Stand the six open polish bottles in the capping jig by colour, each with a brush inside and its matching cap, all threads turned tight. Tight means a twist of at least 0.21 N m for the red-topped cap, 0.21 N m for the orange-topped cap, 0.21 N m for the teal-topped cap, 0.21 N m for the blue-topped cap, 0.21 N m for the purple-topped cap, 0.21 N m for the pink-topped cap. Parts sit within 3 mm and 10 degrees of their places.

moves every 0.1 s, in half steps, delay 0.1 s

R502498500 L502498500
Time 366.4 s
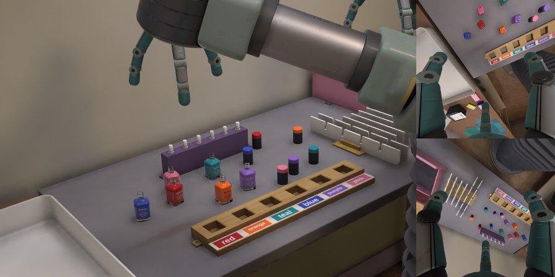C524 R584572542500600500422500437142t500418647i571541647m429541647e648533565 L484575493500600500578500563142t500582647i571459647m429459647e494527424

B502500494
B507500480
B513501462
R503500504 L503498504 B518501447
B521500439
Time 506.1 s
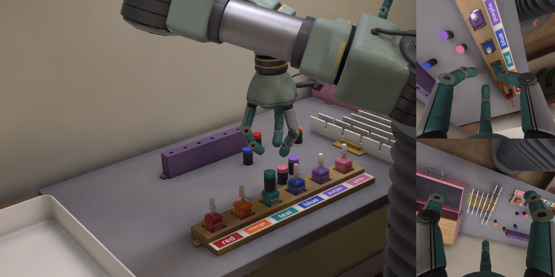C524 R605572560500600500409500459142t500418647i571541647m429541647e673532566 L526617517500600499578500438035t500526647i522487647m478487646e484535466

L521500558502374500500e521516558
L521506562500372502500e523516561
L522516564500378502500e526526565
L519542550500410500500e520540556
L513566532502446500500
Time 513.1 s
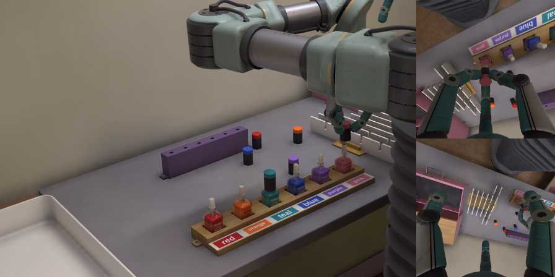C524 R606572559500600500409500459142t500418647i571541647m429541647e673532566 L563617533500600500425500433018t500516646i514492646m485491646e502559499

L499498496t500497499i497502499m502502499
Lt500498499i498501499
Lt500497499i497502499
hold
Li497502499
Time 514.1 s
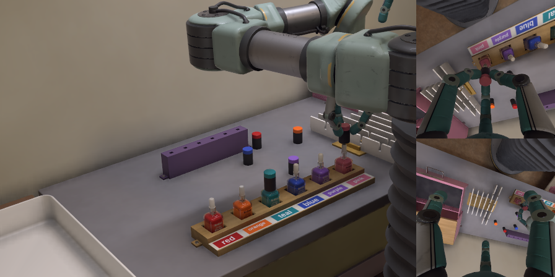C524 R606572559500600500409500459142t500418647i571541647m429541647e673532566 L562619533500600500425500433019t500517646i515491646m484491646e501561499

L502536498t500497499i497502499m503502499
L502530498
L500522498
L500512498500524500500
L500504498500566500500
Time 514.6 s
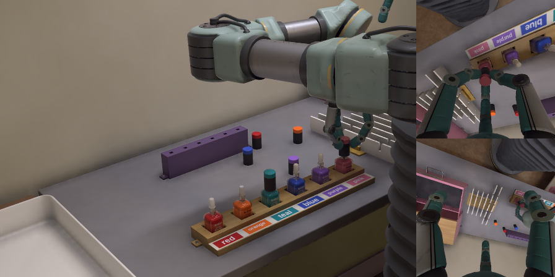C524 R606572559500600500409500459142t500418647i571541647m429541647e673532566 L562626533500600500423500436019t500517646i515491646m485491646e501565499

L502500498502606500500
L502500498500626500500t500498499i498501499m502502499e501460504
L500500498500632500500m501501499
L500500498500632500500i499501499
L502500498500630500500i498502499m502502499
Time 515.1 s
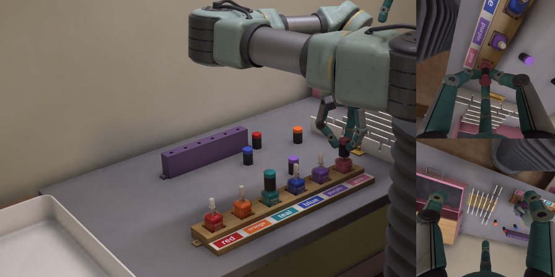C524 R606572559500600500409500459142t500418647i571541647m429541647e673532566 L562626533500600500402500521019t500516646i515491646m484491646e502557500

L502500498500630500500t500496498i495503498m505504498
L502500498500630500500t500494498i493504497m507505497
L500500498500630500500
L500498498500630500500t500494497
L500498498500630500500m506504497
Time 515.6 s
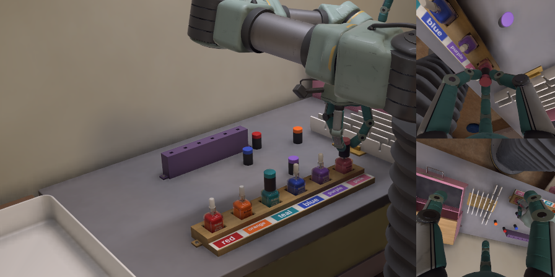C524 R606572559500600500409500459142t500418647i571541647m429541647e673532566 L562626534500600500466500594017t500516646i514492646m485491646e503549500

L502498498500630500500t500495498i495503498m505503498
L500498498500630500500m506503497
L499500496500630500500t500494498i494505497m507504497
L499500496500630500500i494504497
L500500498500630500500i495504497m506504497
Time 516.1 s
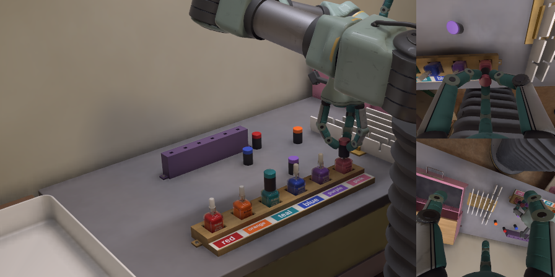C524 R606572559500600500409500459142t500418647i571541647m429541647e673532566 L562626533500600500562500578017t500516646i514492646m485491646e505543501

L500498498500630500500t500495498i495503498m505503498
L500498498500630500500t500496498i496502498m504503498
L500500498500630500500e515474504
L500500498500630500500i497502498
L500498498500630500500i496503498
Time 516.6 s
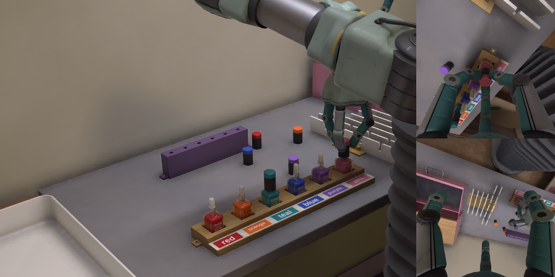C524 R606573559500600500409500459142t500418647i571541647m429541647e673533566 L562626533500600500599500488018t500516646i515492646m485491646e508537501

L500498498500630500500t500494497i494504497m506504497
L500500498500630500500t500493497i493504496m508505496
L500500498500630500500i492505496
L502498498500630500500t500492497i492505496m509506496
L500498498500616500500
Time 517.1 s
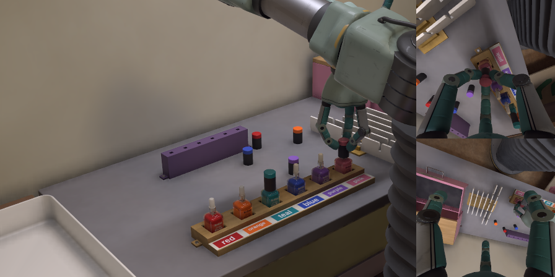C524 R606572559500600500409500459142t500418647i571541647m429541647e673532566 L562626533500600500542500409017t500516646i514492645m485491645e510533502

L500498498500592500500i491505496
L500498498500560500500i492505496
L500498498500530500500t500493497i493504497m508505496
Lt500494497i494503497m507505496
Lt500495498i495503498m506504497
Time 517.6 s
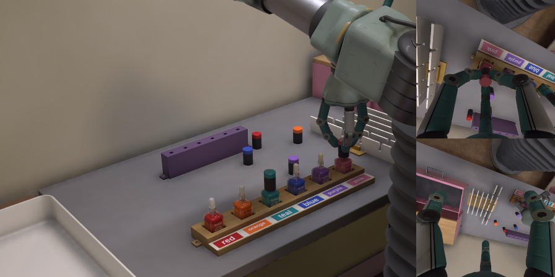C524 R606572559500600500409500459142t500418647i571541647m429541647e673532566 L562626533500600500498500400017t500516646i514492646m485491646e511531502

Lm505504497
hold
Lt500497499i497501499m503502499
Lt500500499i499500500m501500500
L502496498t500501500i501499500m499499500
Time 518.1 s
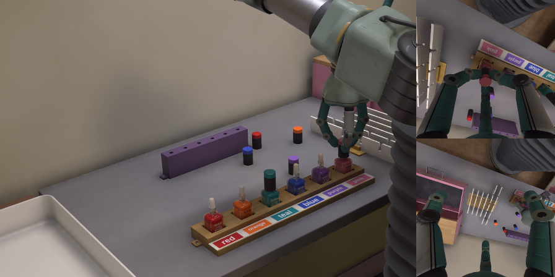C524 R606572559500600500409500459142t500418647i571541647m429541647e673532566 L562626533500600500499500400019t500517646i515492646m484491646e511531502

Lt500503500i502499500m498499500
L500498498500478500500t500504500i503498500m497498500
L500498498500438500500t500506500i505497500m495497500
L500498498500400500500t500505500m496498500
L500498498502382500500
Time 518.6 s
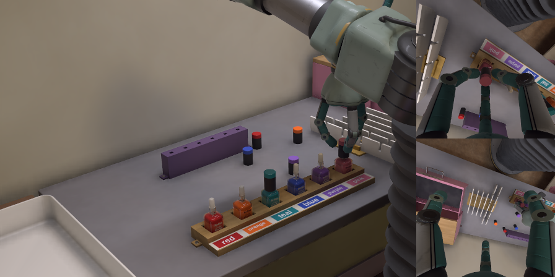C524 R606572559500600500409500459142t500418647i571541647m429541647e673532566 L562626533500600500521500402029t500523646i519489646m480488646e511532502

L499498496500378500500t500502500i502499500
L501498496500378500500e492516499
L502498498500378500500
L502498498500376500500
L500498498500376500500
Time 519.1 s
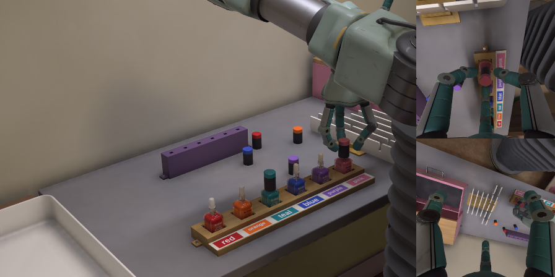C524 R606572559500600500409500459142t500418647i571541647m429541647e673532566 L563626533500600500595500469034t500525646i522488646m479488646e508536501

L500498498500378500500
L500498498500378500500
L500498498500378500500
L500496498500376502500
L502498498500378502500
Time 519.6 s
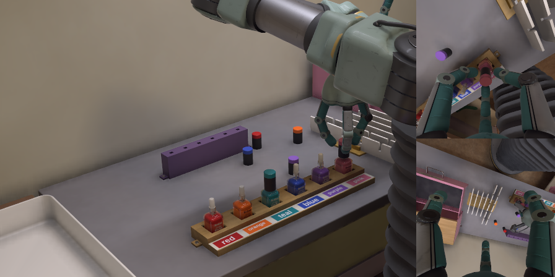C524 R606572559500600500409500459142t500418647i571541647m429541647e673532566 L562626533500600500580500560034t500525646i522488646m479488646e506541501

L502498498500378502500
L502498498500378500500
L499498496500376500500
L500498498500376500500e494524499
L500498498500378500500
